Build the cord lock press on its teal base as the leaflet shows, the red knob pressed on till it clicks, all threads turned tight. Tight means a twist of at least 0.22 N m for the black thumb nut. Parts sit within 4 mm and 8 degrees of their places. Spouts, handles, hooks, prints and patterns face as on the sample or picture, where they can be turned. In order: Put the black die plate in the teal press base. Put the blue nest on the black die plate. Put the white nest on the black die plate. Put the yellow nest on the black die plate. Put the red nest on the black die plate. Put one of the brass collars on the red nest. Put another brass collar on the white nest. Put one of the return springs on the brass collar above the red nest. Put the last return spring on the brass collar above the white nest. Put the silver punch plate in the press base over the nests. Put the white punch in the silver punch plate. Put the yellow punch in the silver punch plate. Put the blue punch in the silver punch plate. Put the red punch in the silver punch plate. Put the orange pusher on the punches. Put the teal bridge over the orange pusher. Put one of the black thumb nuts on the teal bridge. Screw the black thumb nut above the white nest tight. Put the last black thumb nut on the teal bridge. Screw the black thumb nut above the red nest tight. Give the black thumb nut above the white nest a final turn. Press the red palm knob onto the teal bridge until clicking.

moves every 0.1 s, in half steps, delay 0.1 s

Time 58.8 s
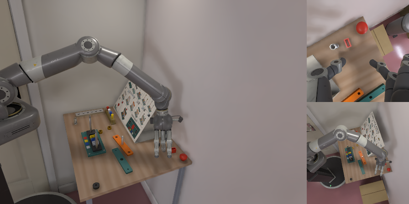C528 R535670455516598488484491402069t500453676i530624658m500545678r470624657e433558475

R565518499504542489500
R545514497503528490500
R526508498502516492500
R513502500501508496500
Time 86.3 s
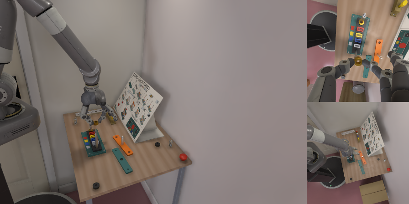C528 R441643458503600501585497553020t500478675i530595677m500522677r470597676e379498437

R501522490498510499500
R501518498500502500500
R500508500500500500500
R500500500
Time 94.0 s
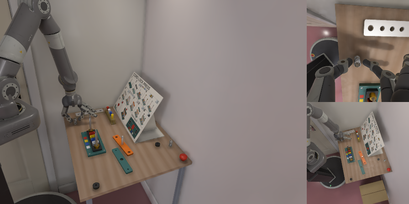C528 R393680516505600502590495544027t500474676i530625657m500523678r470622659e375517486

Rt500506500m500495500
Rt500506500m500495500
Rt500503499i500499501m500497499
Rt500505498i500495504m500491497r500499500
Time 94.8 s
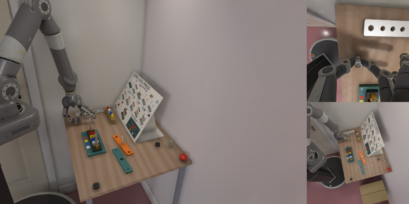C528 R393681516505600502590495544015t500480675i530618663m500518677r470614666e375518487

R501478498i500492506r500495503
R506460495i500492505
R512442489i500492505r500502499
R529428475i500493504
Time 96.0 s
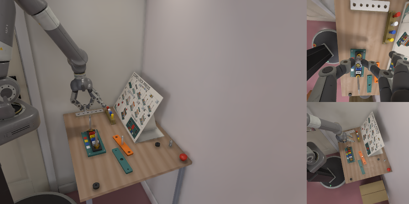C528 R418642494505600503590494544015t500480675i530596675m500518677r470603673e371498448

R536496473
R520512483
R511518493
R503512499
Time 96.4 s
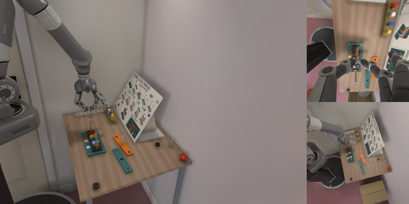C528 R425642489506600502590494544015t500480675i530595676m500518677r470603673e372498445

hold
hold
hold
hold
R500502500499500502500
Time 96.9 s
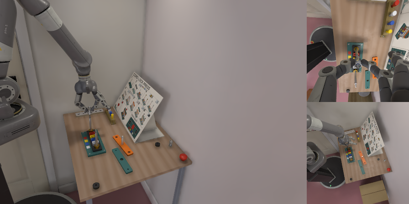C528 R425643489506600502590494544015t500480675i530595676m500518677r470603673e373498447

R500506500
R502508501
R500508500
R500508500
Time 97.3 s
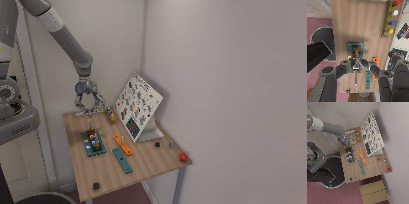C528 R425645489505600502590495544015t500480675i530595676m500518677r470603673e374498448

R500510500
R500510500
R500510500
R500510500
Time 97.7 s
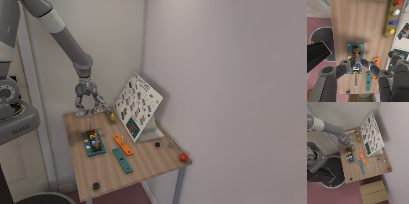C528 R425647489505600502590495544015t500480675i530595676m500518677r470603673e375499449

R500510500
R500510500
R500510500
R500510500
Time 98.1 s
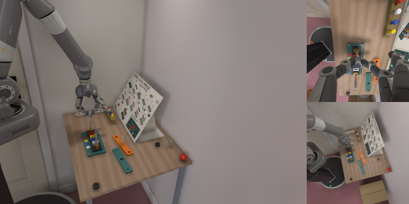C528 R425649489505600502590495544015t500480675i530595676m500518677r470603673e377500451

R500510500
hold
hold
hold
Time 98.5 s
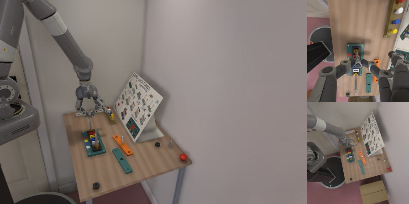C528 R425651489505600502590495544015t500480675i530595676m500518677r470603673e378500452

R498512499
R500528500
R500548500
R500560500
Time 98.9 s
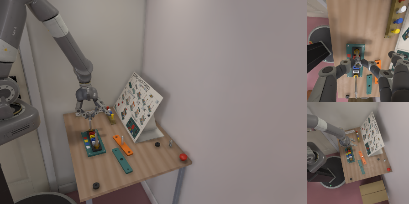C528 R425655489505600502590495544015t500480675i530595676m500518677r470603673e380501455

R501560498
R501552498
R498540499
R500526500t500507498m500489496r500504498
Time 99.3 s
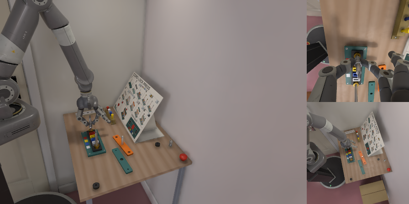C528 R425668489505600501590495544015t500480675i530595676m500518677r470603673e388508463

R500514500t500502499m500496499r500501499
R500506500t500499500m500501500r500499500
Rt500498500m500502500r500499501
Rt500497500m500503500r500496502
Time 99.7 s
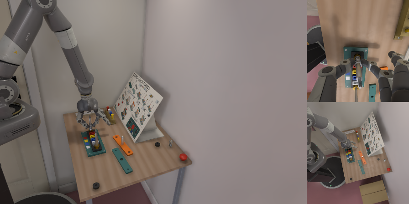C528 R425670489505600502590495544018t500479676i530595676m500520678r470603673e391510466

R500500500t500496500m500504500
Rt500495500i500514493m500504500r500511493
Ri500517491r500516489
Ri500517490m500502500r500514490
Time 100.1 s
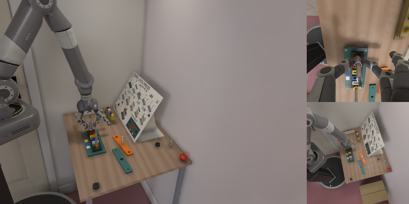C528 R425670489505600502590494544026t500474676i530602673m500524678r470607671e391510466

R500498500i500516489r500511492
R500490500i500513490r500510492
R500478500t500499500m500501500
R501458498i500504497r500504496
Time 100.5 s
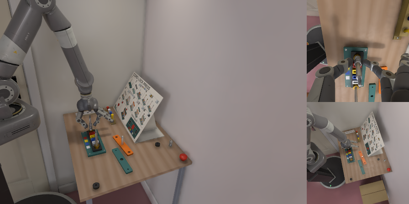C528 R425669489505600502590494544029t500473676i530622660m500525678r470621660e391509465

R502444494500498500500i500504496r500502498
R512446481500492500500i500503497
R530456465500484500500r500501499
R557468453503474499500
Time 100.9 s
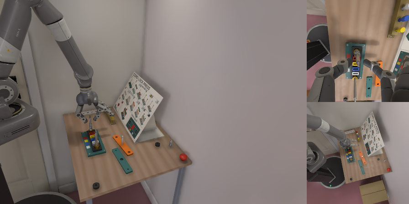C528 R427658486506600502588494548030t500472676i530624657m500526678r470624657e384504457

R577478447503466497500
R591490444503462497500
R598498449505460497500
R600500449506458495500
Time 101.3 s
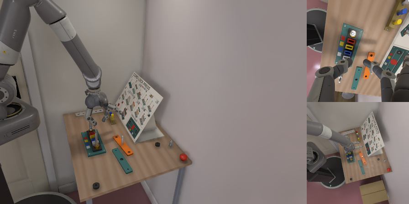C528 R444654475506600507572491569030t500472676i530624657m500526678r470624657e389502447

R602502448506458494500
R603504446505458491500
R605506445505456491500
R605506445505456489500
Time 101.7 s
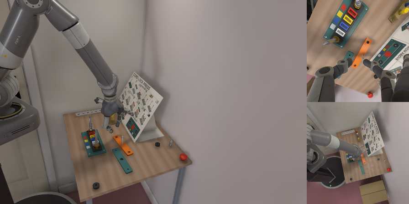C528 R467655464507599513546485588030t500472676i530624657m500526678r470624657e403507437

R606508443507456490500
R607508445505456489500
R610510450504456487500
R611514461502458486500
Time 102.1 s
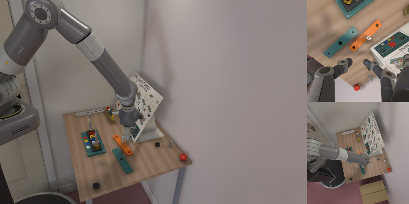C528 R491656452509598520512479597030t500472676i530624657m500526678r470624657e417516423

R613518473500458487500
R615522488498458487500
R615526507495460488500
R610528524493462489500
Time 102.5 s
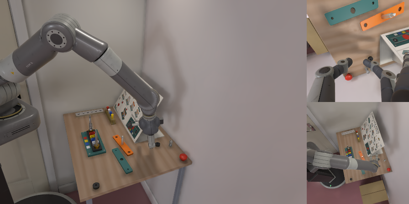C528 R516661447510597523479480596030t500472676i530624657m500526678r470624657e431530415

R604528543491464489500
R587526563491466489500
R564520583491466489500
R543514589491468489500
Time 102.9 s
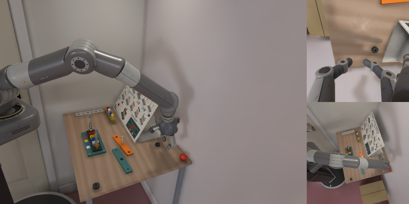C528 R537667457510598520452487587030t500472676i530624657m500526678r470624657e444550421

R526508584492472491500
R514504563495478494500
R508502540497486495500
R504500520499492497500
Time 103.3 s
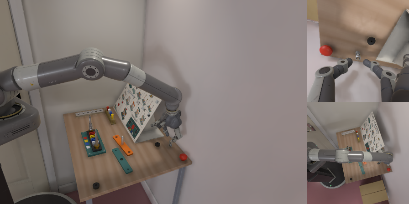C528 R542668472511598517435494576030t500472676i530624657m500526678r470624657e448560432

hold
hold
hold
R503512503
R505528506
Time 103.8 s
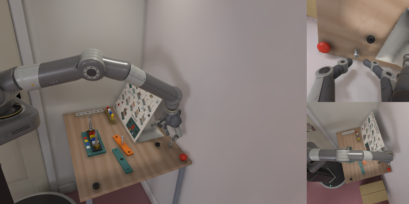C528 R543668474511598517434495575030t500472676i530624657m500526678r470624657e448562434

R505544506
R503548503
R502540501
R502528501t500504500m500496500
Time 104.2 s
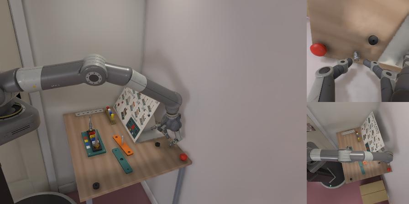C528 R543677475511598517434494575030t500472676i530624657m500526678r470624657e450568435

R500514500t500505500m500495500
R498506499t500505500m500495500
Rt500505500m500495500
R500500500t500505500m500495500
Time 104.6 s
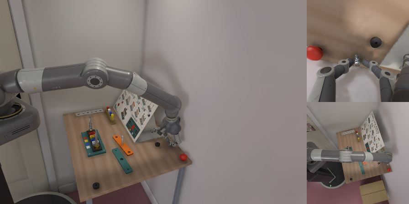C528 R544681475511598517434495575022t500476676i530624657m500521678r470624657e451571436

Rt500502500m500499500
Rt500503499i500499501m500495498r500498502
Rt500506497i500493506m500489495r500494505
Rt500509496m500485494r500493506
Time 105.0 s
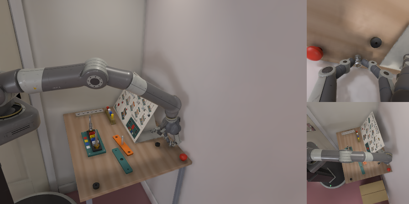C528 R544681475511598517434495575018t500479676i530624657m500520678r470624657e451571436

R500498500i500492506r500492506
R500490500i500492506r500492506
R499478497i500492506r500492506
R497460489501498498500i500492505r500492505
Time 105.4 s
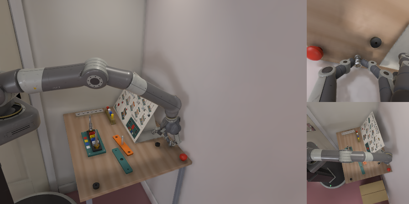C528 R544680475511598517434495575015t500480675i530615664m500518677r470615664e451570436

R497448476501494498500i500492505r500492505
R489446448501486498500i500492505r500492505
R478454424501478498500i500492505r500492505
R460458412501474498500i500492504r500492504
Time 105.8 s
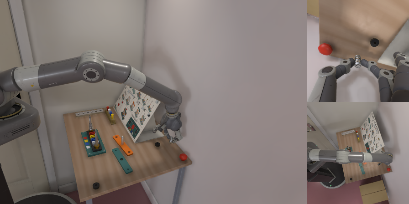C528 R542670469512598518430496571015t500480675i530606671m500518677r470606671e448561430

R443460421500476500500r500493503
R421460444500482500500
R405462468501488503500i500496501r500496502
R392462485499492502500
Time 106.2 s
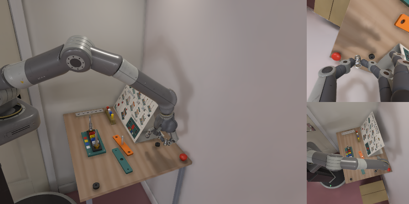C528 R530661452511597520419497558015t500480675i530597675m500518677r470597675e441544415

R386462496
R383462505
R382464507501500504500
R382464507
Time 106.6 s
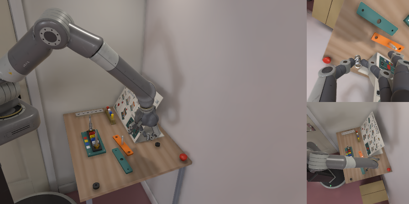C528 R506653451510597520417497555015t500480675i530594676m500518677r470594676e425525411

R382464507499500504500
R382464509
R382466509499500504500
R384466510
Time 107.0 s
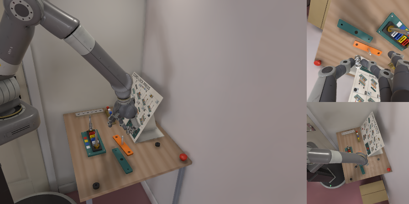C528 R480645452509598520417497555015t500480675i530594676m500518677r470594677e407510412

R384468510501500504500
R390478510
R401488509499500504500
R424504508
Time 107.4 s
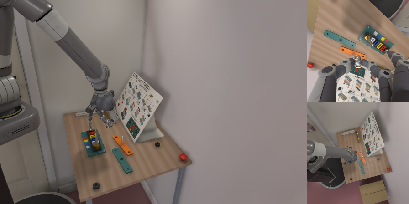C528 R455639454508598519417496555015t500480675i530594676m500518677r470594677e385499418

R448520507
R474526502
R491524501
R497514501501500503500
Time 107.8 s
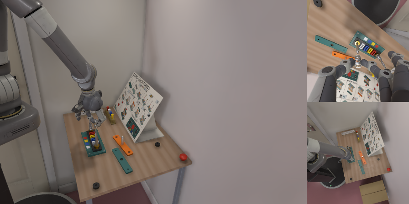C528 R442642455508598519417496555015t500480675i530594676m500518677r470594677e379497421

hold
hold
hold
R503502499
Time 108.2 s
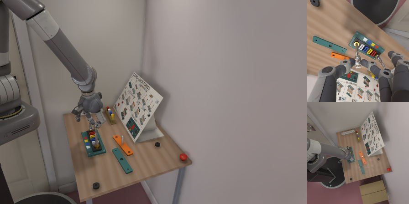C528 R442644455507598519417495555015t500480675i530594676m500518677r470594677e381498420

R503504499
R501508498
R500510500
R500510500
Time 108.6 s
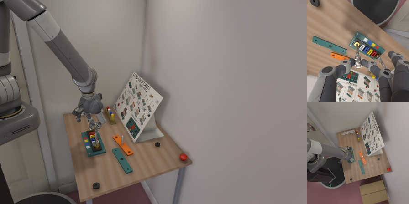C528 R442645455507598519417495555015t500480675i530594676m500518677r470594677e382498419

R500510500
R500510500
R500508500
R500508500
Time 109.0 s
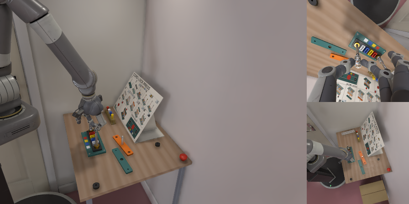C528 R443647455507598519417495555015t500480675i530594676m500518677r470594677e385499418

R498510499
R500510500
R500510500
R500510500
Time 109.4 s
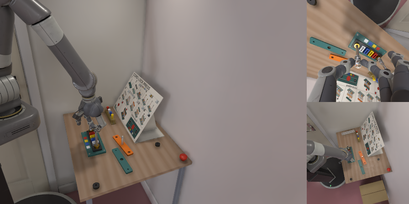C528 R442649455506598519417495555015t500480675i530594676m500518677r470594677e387500418

R500510500
hold
hold
hold
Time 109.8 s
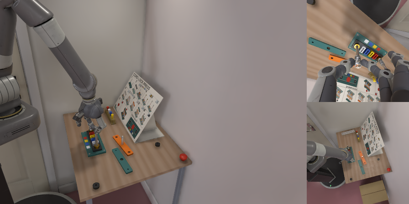C528 R442651455506598519417495555015t500480675i530594676m500518677r470594677e389501417

R500512500
R500530500
R500548500
R500558500
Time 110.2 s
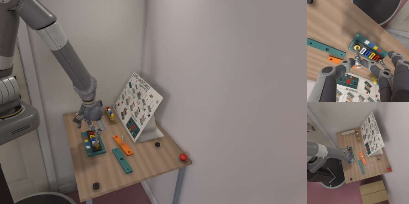C528 R442655455506598519417495555015t500480675i530594676m500518677r470594677e393502417

R498560499
R500554500
R500540500
R500526500t500506498m500490497
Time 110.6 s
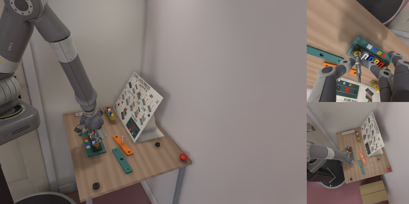C528 R442668455506598519417494555015t500480675i530594676m500518677r470594677e406509417

R498514499t500502499m500497499
R498506499t500499500m500501500
Rt500498500m500502500
Rt500497500m500503500
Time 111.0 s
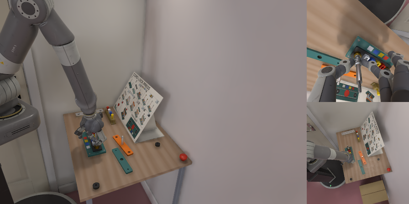C528 R442671455506598519417495555018t500479675i530594676m500520678r470594677e410511418

Rt500496500m500503500
Ri500506498m500503500r500506497
Rt500497500i500518491m500503500r500517491
Ri500518490r500520489
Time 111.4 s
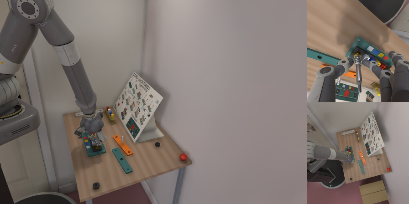C528 R442671455506598519417495555025t500475675i530598675m500523678r470597675e410511418

Rt500498500i500516490r500519488
R500492500i500514489m500501500r500514489
R500484500i500511491r500510492
R500472500i500508494
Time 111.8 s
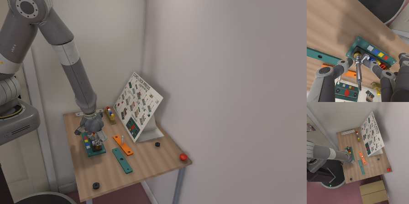C528 R442670455507598519417495555028t500473675i530619662m500525678r470620661e409511418

R500464500r500503497
R500468500r500501499
R500478500r500501499
Rr500504496
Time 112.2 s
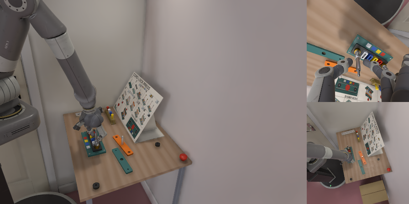C528 R442663455507598519417495555029t500473675i530625657m500525678r470622660e403507417

Rr500504497
hold
Rr500502498
Rt500499501
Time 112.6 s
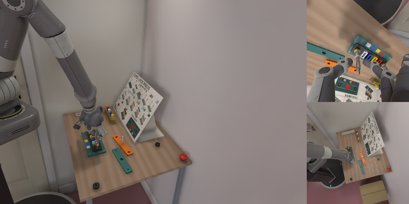C528 R442662455506598519417495555029t500473675i530624657m500525678r470624657e401506416

Rt500490504m500510503
Rt500469507m500531506
Rt500449504m500547504
Rt500445497m500550498
Rt500461494m500537494
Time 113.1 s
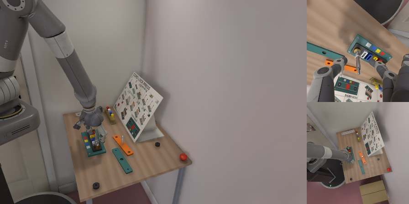C528 R442662455507598519417495555083t500447683i530624657m500553684r470625656e402506416

Rt500479494m500521495
Rt500490496
Rt500496498m500503499
R500498500t500502499m500496500
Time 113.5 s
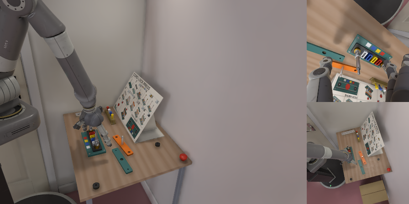C528 R442662455507598519417495555152t500410677i530624657m500590679r470625656e402506416

R497496501501506503500t500511499m500488499
R495492503503512505500m500489499
R491484501505524512500t500510499m500490499
R484478503505536516500t500508500m500488500
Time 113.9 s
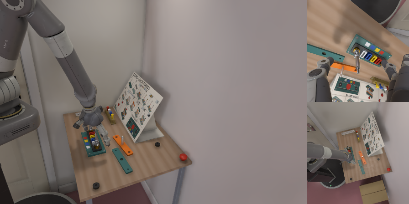C528 R442661455506598520419493559138t500418676i530624657m500579678r470625656e401506416

R481474509506546521500t500507500m500488500
R477474514506554527500t500506500m500488500
R476476522506560529500t500507499m500488500
R476478530504562528500t500507499m500490500
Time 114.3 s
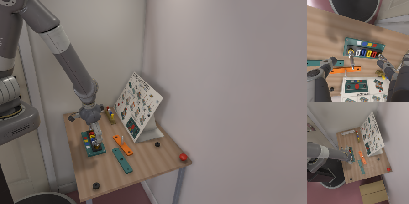C528 R438656457498597523446479582117t500426676i530624657m500566678r470625656e396503416

R475482540499562529500t500508499m500495500
R476486549497562529500t500509500m500497500
R481494555494562525500t500509500m500498500
R480502559491562522500t500499500m500496500r500499501
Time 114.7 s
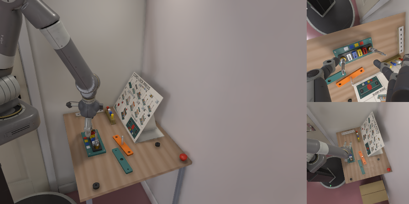C528 R432652465489596527496472596100t500434676i530624657m500557678r470625656e393502422

R479510560489562522500t500501501i500498502m500491500r500496504
R479514560489564522500t500503500i500500499m500499500r500499500
R480516559487564521500t500506500m500502500r500501499
R480516559487564521500i500502498r500502498
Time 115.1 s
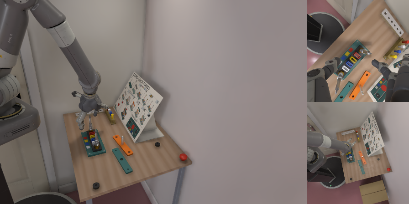C528 R428654478485596525546484588091t500437676i530623658m500551678r470623659e396503431

R477516560486564519500i500503497
R477518560484562518500i500503497
R477518562484564518500i500505496
R479518561484564516500i500503497
